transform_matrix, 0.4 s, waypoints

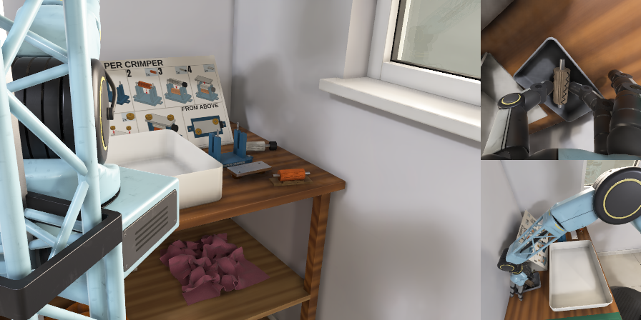R 690 520 33, 0 -1 -100, -31 95 -1, 27, tips 0 -26 175, 30 95 176, 0 24 178, -30 108 171. Camera -387 -409 522, 88 31 -36, 35 -94 4
matrix: -0.950 -0.312 -0.002 0.690 -0.312 0.950 -0.007 0.520 0.004 -0.006 -1.000 0.033; gripper: 0.027; thumb: 0.000 -0.026 0.175; index: 0.030 0.095 0.176; middle: 0.000 0.024 0.178; ring: -0.030 0.108 0.171

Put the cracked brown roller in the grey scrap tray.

gripper: 0.032; thumb: 0.000 -0.030 0.175; index: 0.030 0.094 0.176; middle: 0.000 0.027 0.178; ring: -0.030 0.108 0.170
